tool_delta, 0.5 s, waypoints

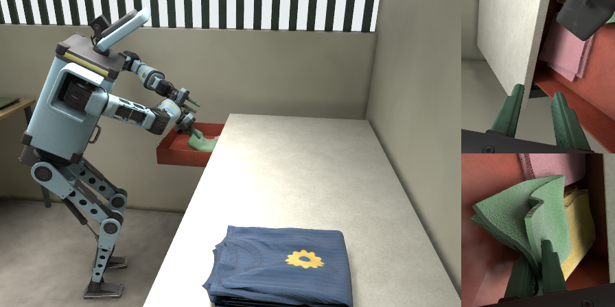R -170 775 1910, 65 75 -9, 74 -66 -10, 9. L -185 671 2081, 86 50 -13, -49 87 9, 32. Base. Camera 1540, 0 41 91, 100 0 0

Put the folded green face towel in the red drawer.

R500472487522500500492 L499500500 B500500500
